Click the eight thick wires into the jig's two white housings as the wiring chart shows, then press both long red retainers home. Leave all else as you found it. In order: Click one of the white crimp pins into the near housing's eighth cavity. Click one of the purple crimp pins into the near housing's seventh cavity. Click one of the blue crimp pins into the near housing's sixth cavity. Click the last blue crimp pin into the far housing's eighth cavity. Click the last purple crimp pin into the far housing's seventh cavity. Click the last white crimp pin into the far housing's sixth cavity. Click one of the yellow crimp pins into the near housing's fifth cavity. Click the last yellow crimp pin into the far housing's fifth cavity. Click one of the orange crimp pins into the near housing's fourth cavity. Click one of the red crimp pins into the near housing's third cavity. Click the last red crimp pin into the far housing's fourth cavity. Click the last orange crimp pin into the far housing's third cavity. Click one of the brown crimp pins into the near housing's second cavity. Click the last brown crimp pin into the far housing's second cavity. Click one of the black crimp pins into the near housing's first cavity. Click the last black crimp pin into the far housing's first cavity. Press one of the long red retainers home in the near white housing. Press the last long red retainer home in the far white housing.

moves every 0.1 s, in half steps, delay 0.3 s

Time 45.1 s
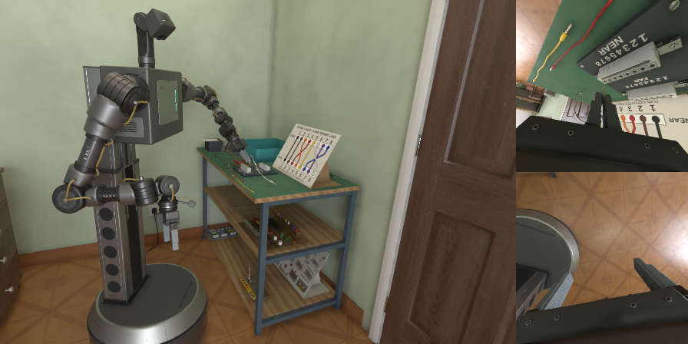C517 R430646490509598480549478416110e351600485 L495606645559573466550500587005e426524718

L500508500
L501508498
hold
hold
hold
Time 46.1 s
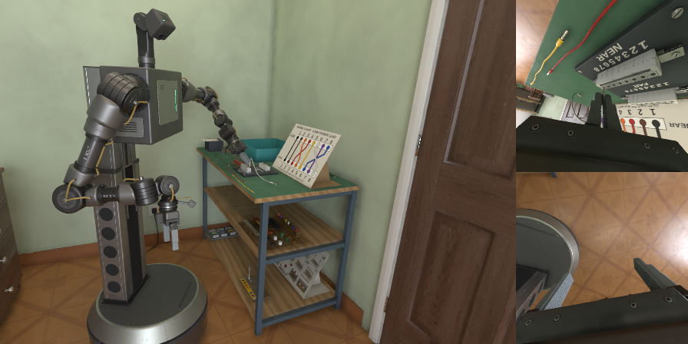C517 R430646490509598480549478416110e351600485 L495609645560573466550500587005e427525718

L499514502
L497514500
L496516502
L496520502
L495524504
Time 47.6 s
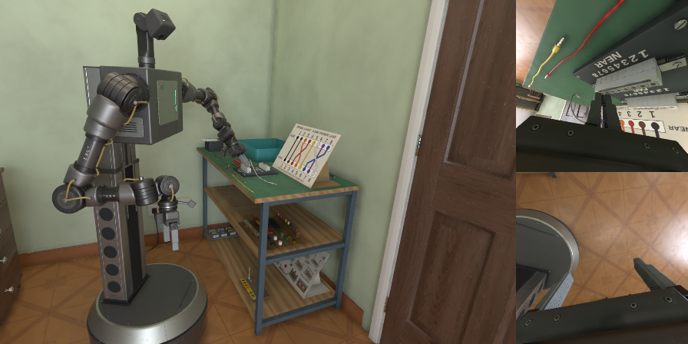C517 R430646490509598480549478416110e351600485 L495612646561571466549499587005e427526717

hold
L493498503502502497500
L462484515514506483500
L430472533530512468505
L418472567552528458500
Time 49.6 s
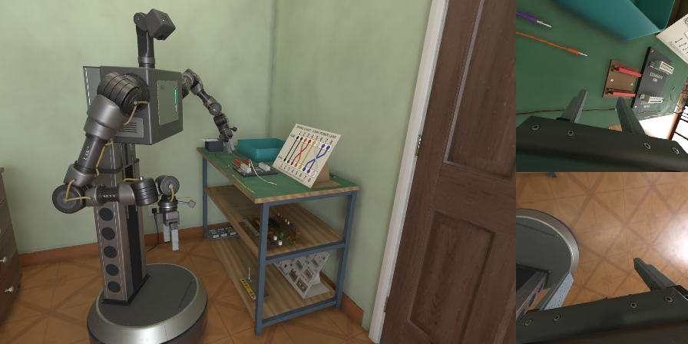C517 R430646490509598480549478416110e351600486 L466608720537586465523455414054e400502721

L507506586531538453500
L507506549520520468500
L509506529515508476500
L509506526514506480500
L507506527514506480500
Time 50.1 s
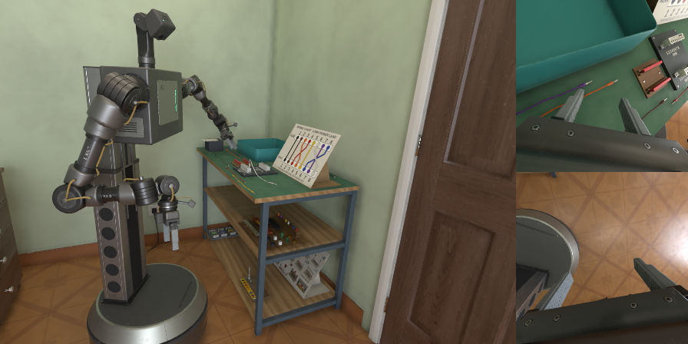C517 R430646490509598480549478416110e351600486 L468610745553579468471482406064e404510721

L506510533511504481500
L506510529511504481500
L511516513508506489500e552574493
L511526498505504493500e545578488
L510522490500502497500e524556490
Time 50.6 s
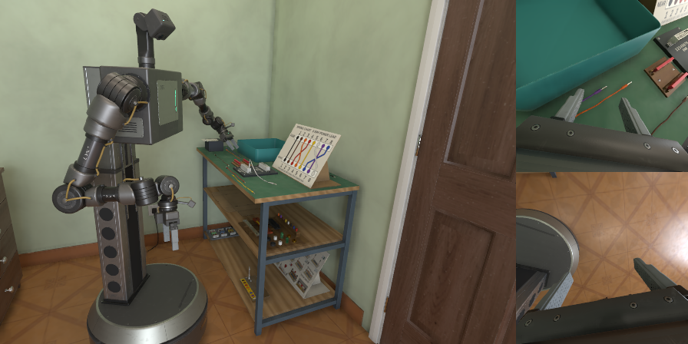C517 R430646490509598480549478416110e351600486 L470612753564572474465498406064e409520721

L502512494e506524495
Le500504500
hold
hold
hold
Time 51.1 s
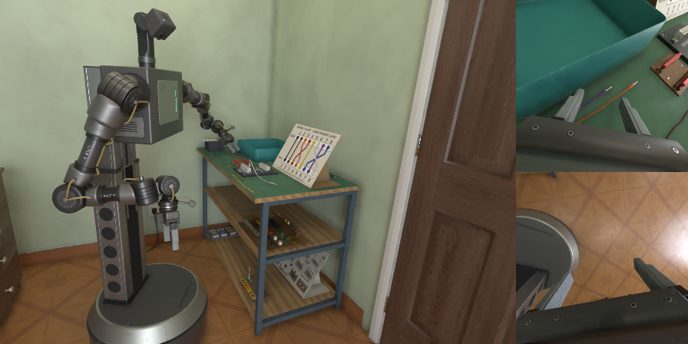C517 R430646490509598480549478416110e351600485 L471615752566570474463500407064e415531719

hold
hold
L497498500
hold
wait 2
L514504498500508500460
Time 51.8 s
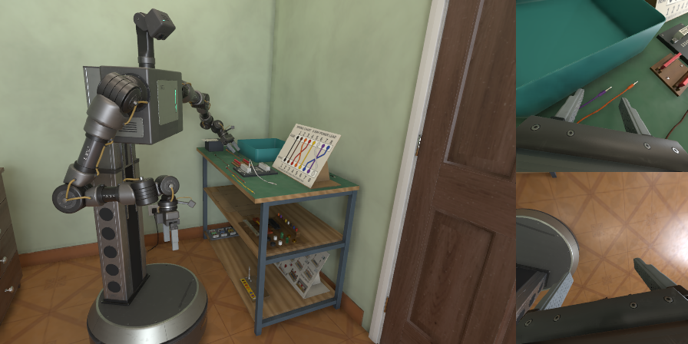C517 R430646490509598480549478416110e351600485 L471615752566570474463500407064e415531719

L515510496500514500460e493572485
L512518494500516500460e490582480
L507516497502514501500e490562483
L510512497500514500500e500542486
L512510496500514500500
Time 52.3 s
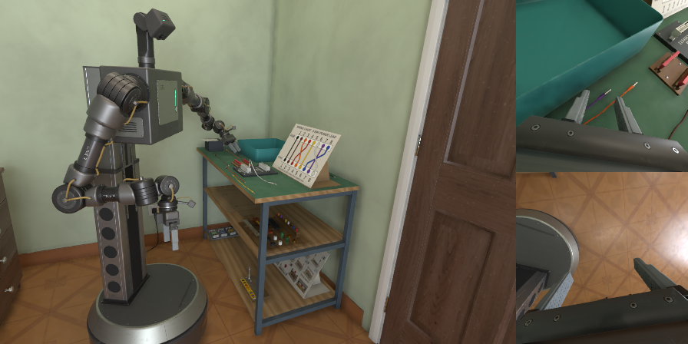C517 R430646490509598480549478416110e351600485 L473617752563571469456500410032e414541717

L513514492
L515516493500504500500
L512518494
L511512495500502500480
hold
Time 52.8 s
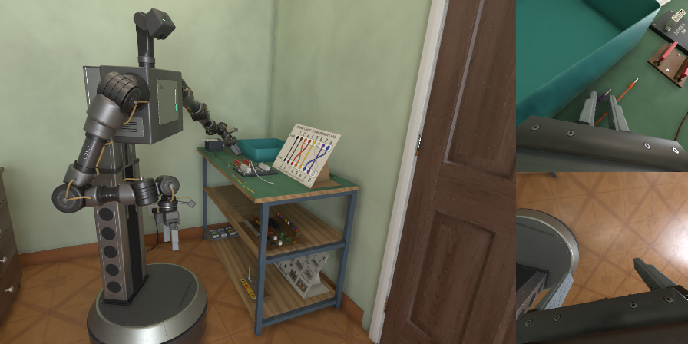C517 R430646490509598480549478416110e351600485 L476621750560571463448500415020e415549714

hold
hold
hold
hold
hold
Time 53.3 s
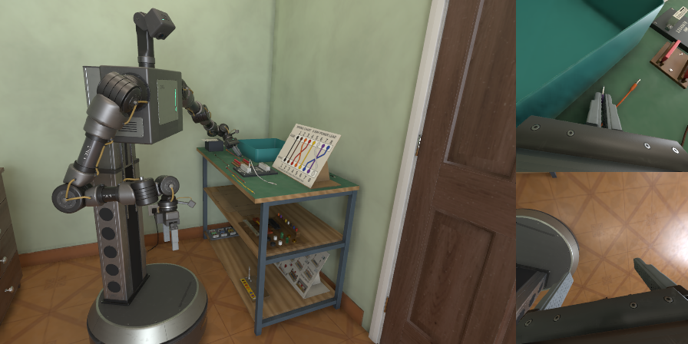C517 R430646490509598480549478416110e351600485 L477622750560571462447500415005e416551713

hold
hold
hold
hold
hold
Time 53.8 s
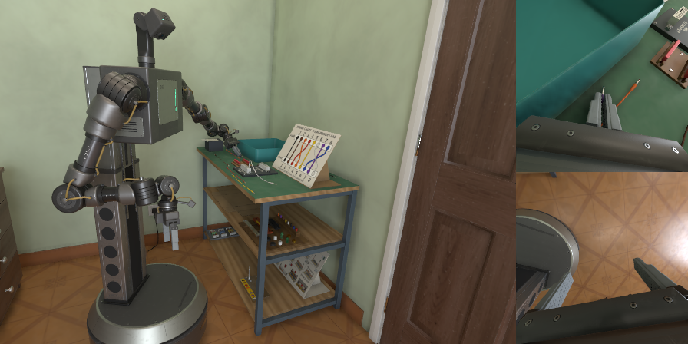C517 R430646490509598480549478416110e351600485 L477622750560571462447500415005e416551713

hold
hold
hold
hold
hold
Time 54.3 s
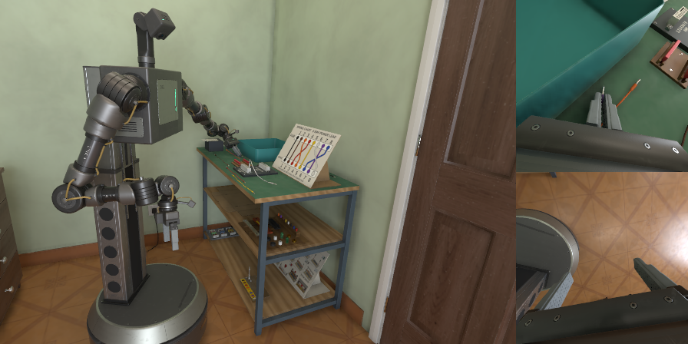C517 R430646490509598480549478416110e351600485 L477622750560571462447500415005e416551713

hold
L500488500500498500500
L500470500
L494448498496500499500
L489434495488500499500
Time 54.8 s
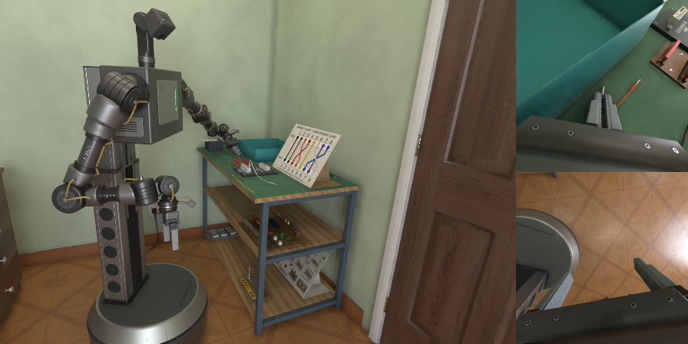C517 R430646490509598480549478416110e351600485 L477622750560571463447500415005e416550713

L485418494484500498500
L487406494484500501500
L494402491488500504500e490388525
L495402489490496507500e486354520
L493402490490492510500e477346511
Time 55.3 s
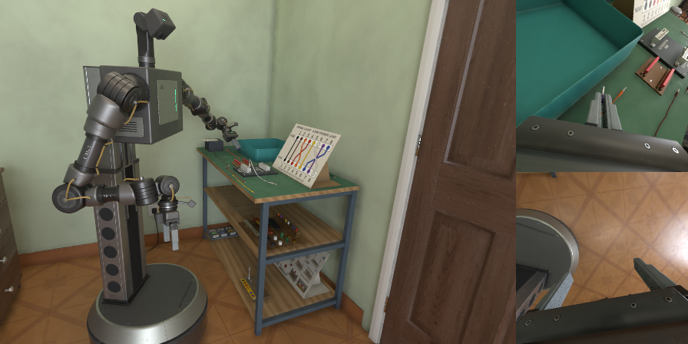C517 R430646490509598480549478416110e351600485 L475604749560567457448493415005e413536718

L492396487491490513500e482358497
L495400487491490516500e493384490
L501404488493490517500
L506404487493488517500
L508400486494484518500
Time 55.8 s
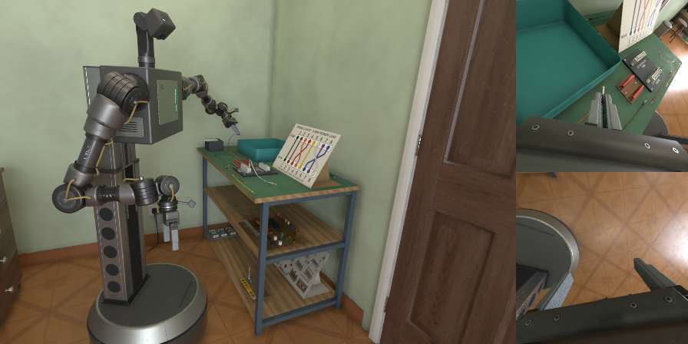C517 R430646490509598480549478416110e351600486 L473579746557569456455481413005e409501720

L511398481497482522500
L517398473497480525500
L526406457496474529500
L535416441498470533500
L541428426499466536500
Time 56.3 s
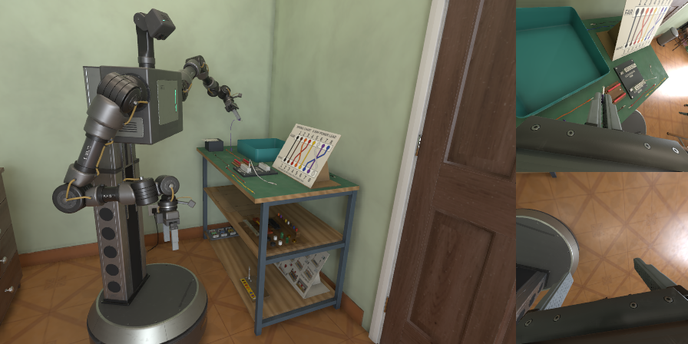C517 R430646490509598480549478416110e351600486 L476555742550577460472471409005e411475712

L544434414499464536500
L550450398497460535500
L558472384497458535500
L562492375496456534500e534450431
L563498370495456531500e509472460
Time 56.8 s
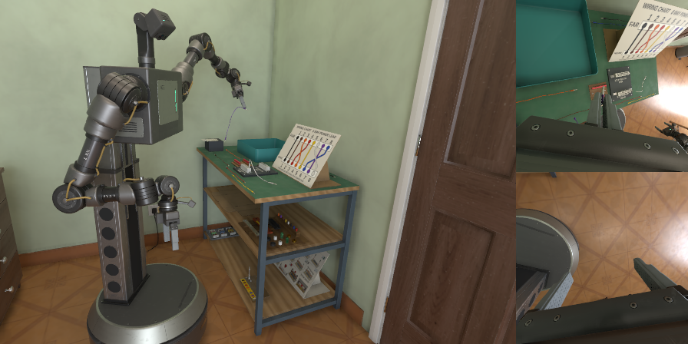C517 R430646490509598480549478416110e351600486 L486537723535589472511466406005e423448690

L558498370496454529500e506488482
L556500370497452528500e523500489
L558500370497450525500e537510497
L561502366495450524500e550522502
L559502365495448521500e561532504
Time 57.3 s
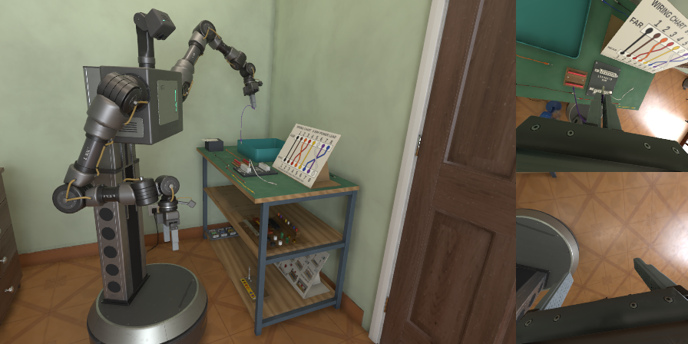C517 R430646490509598480549478416110e351600486 L501536690519596480554472421005e430441680

L555500367494448518500e569538500
L552498368496446517500e575542495
L550498368495446514500e581544486
L541500367495446511500e582546482
L530502369494448513500e577548478
